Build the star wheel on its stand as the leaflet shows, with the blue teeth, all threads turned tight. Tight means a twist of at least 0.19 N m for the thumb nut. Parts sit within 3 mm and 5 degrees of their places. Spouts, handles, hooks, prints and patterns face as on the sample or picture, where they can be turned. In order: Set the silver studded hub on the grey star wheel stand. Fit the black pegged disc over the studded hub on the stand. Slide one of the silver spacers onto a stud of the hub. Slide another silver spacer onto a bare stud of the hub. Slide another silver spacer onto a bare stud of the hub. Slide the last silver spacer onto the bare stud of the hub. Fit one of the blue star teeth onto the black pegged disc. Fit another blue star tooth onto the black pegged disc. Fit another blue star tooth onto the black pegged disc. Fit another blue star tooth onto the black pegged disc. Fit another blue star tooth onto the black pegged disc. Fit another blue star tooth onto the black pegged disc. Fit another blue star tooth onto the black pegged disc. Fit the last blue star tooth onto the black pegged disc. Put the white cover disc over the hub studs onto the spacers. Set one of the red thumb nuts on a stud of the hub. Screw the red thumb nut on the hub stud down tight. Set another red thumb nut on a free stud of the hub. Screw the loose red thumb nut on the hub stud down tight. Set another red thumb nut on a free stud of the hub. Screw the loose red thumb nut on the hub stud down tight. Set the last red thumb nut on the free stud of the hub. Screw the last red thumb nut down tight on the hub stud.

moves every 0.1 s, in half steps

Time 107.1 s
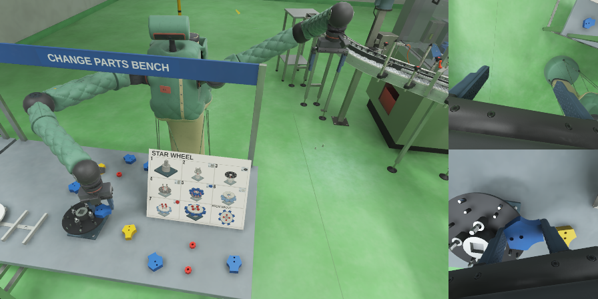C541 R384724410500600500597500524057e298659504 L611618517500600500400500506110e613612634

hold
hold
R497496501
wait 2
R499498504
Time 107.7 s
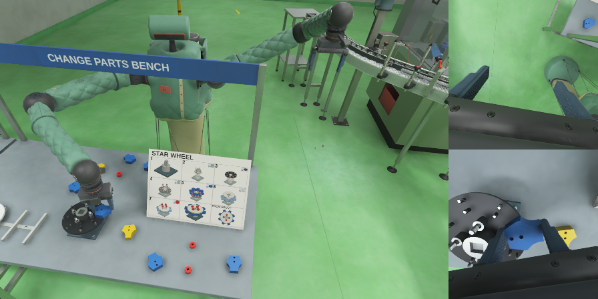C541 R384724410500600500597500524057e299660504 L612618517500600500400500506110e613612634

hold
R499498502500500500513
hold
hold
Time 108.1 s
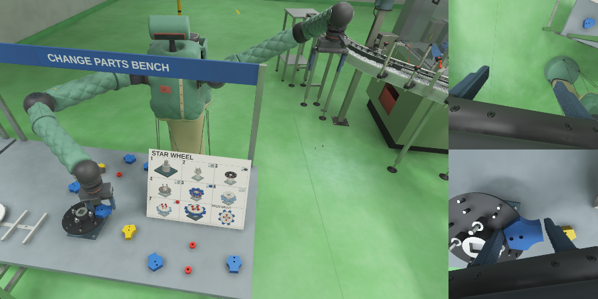C541 R384725410500600500597500524070e299660504 L612618517500600500400500506110e613612634

hold
R497492503
R497478503
R499462504
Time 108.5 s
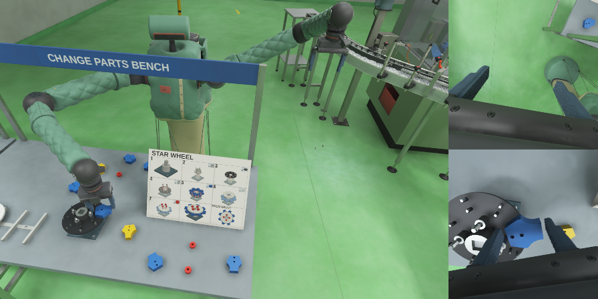C541 R384722410500600500597500524070e298659504 L611618517500600500400500506110e613612634

R499448502
R490446511500504500500
R471462537500514500500
R452484564500524500500
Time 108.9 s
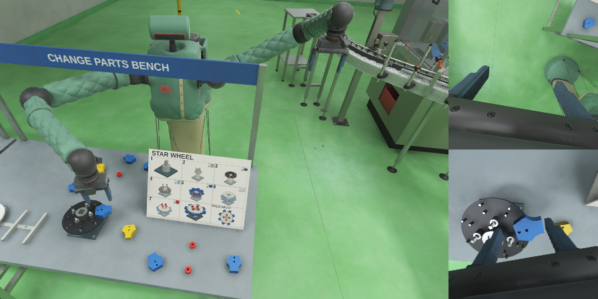C541 R382714413500600500598500520070e295655507 L612618516500600500400500506110e613612634

R441504577501532498500
R438516579501536498500e434504552
R434522579500542500500
R431522574500544500500
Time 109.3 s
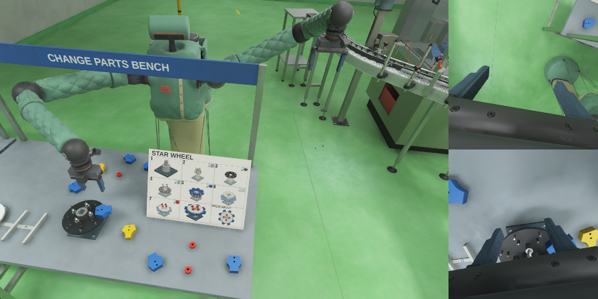C541 R369717430500600500600500494070e279655519 L611618517500600500400500506110e613612634

R426526566500546500500
R417526559502546501500
R411524553503546499500
R407524545501544498500e447512565
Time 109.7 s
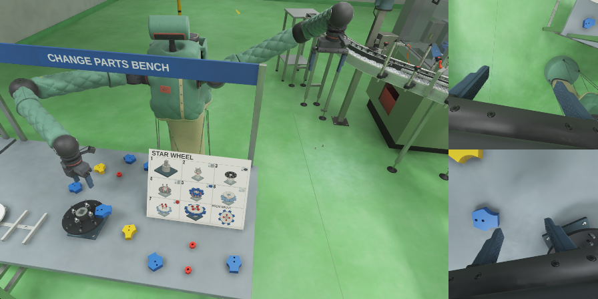C541 R350723443500600500590500457070e265659534 L611618517500600500400500506110e613612633

R405526538500540500500
R411530534500536500500
R427536529500530500500
R444538522500522500500
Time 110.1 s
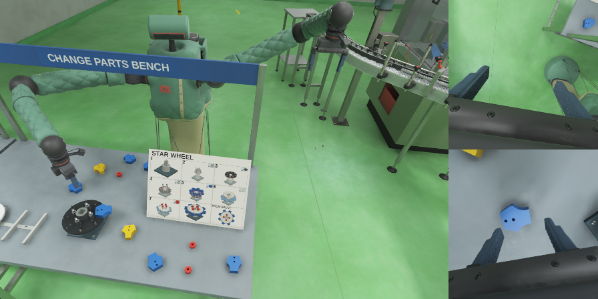C541 R335729449500600500578499438070e256662548 L611618517500600500400500506110e613612633

R473532512
R492522504
hold
hold
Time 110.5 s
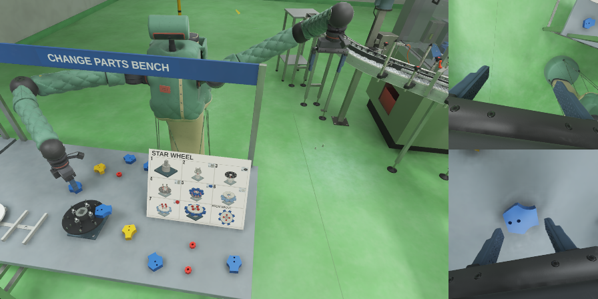C541 R331735450500600500575500434070e254664550 L612618517500600500400500506110e613612633

hold
R497498503
hold
hold
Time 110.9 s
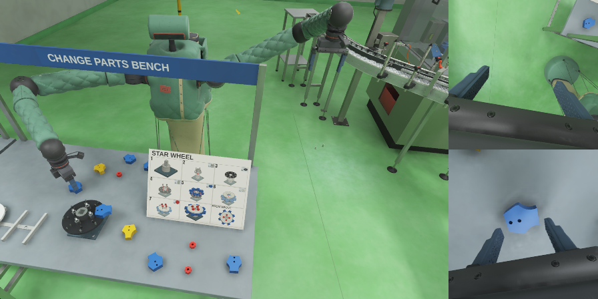C541 R331734451500600500576500434070e254664550 L611618517500600500400500506110e613612633

R499506502
R501516504
R498528506
R499534504e509508486
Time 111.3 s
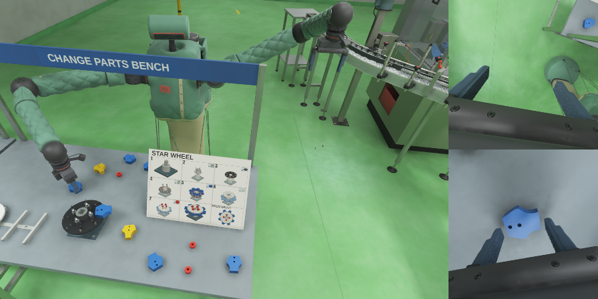C541 R331738451500600500576500435070e254666550 L612618517500600500400500506110e613612633

R499524502
R499508502500500500500
hold
hold
R497498501500500500460
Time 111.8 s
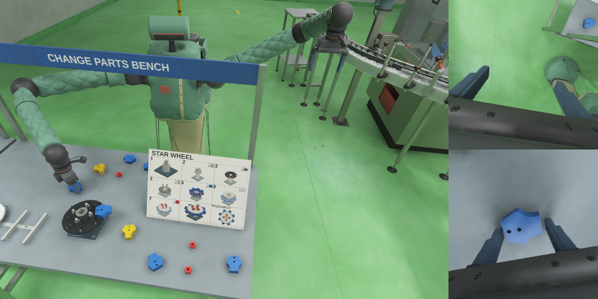C541 R331741451500600500576500435070e254666550 L612618517500600500400500506110e613613633

R497498501500500500460
R499498502500500500460
R499498502500500500460
R499496502500500500490
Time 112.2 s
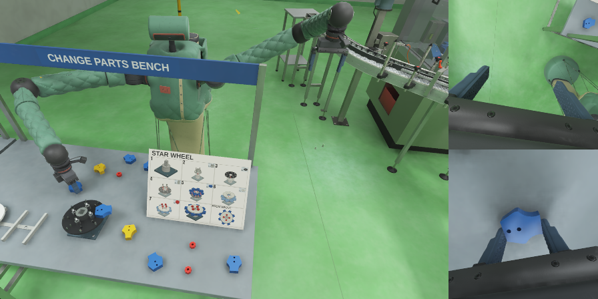C541 R331742451500600500576500435057e254666549 L612618517500600500400500506110e613613633

R497486503500500500490
R497472501500500500490
R504446493
R516420484500498500500
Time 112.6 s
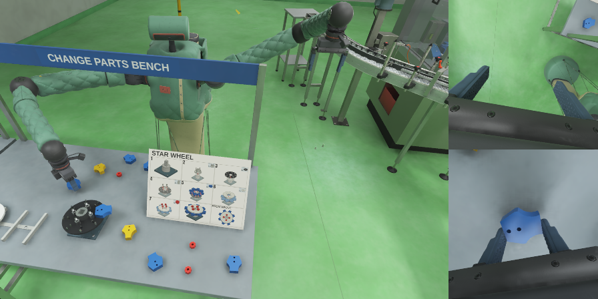C541 R332734450500600500576500435057e255664549 L611618517500600500400500506110e613613633

R530412466500496500500
R547422446500494500500e545468435
R560440431500494500500e558470420
R565454424498494499500e565476416
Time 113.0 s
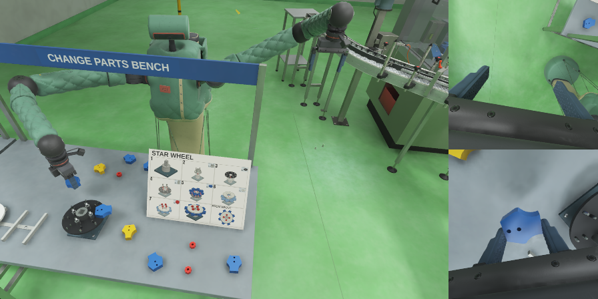C541 R343719438500600501578501438057e262657538 L612618517500600500400500506110e613612633

R568466421498492499500
R569466419498492499500
R568470421500492500500
R567470423500494500500
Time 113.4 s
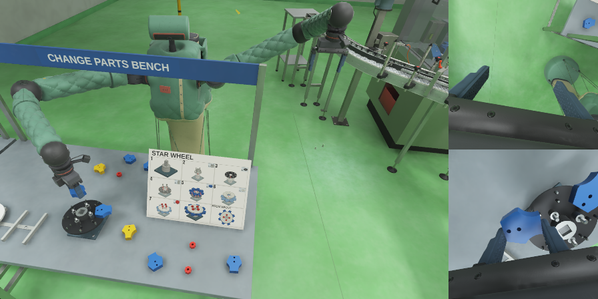C541 R358713420500600501582501442057e277654521 L612618516500600500400500506110e613612633

R570470422498494499500
R571470418498492499500e596486426
R568478421497494501500
R568482421497494501500
